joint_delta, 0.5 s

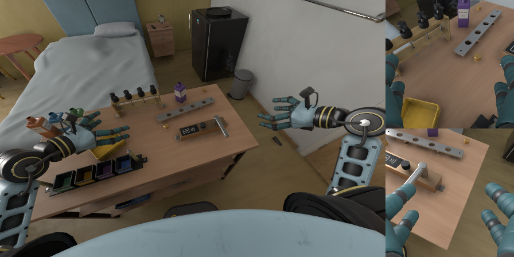R joints -15 25 46 138 -105 89 -125, 402 -338 214, 71 41 -57, 57 -81 13, 78, tips 19 -46 131, 19 48 131, -19 48 131, -19 -48 131. L joints -26 36 26 142 -114 56 -112, 440 246 192, 76 -47 -44, -56 -82 -9, 112, tips 19 66 131, 19 -66 131, -19 -66 131, -19 66 131. Torso joints 679. Base. Camera 122 -10 568, 57 -8 -82, -14 -99 0

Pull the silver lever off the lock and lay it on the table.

R679634127512237588909466t500516500i500483500m500483500r500517500 L500500500500501500500500 B500500500
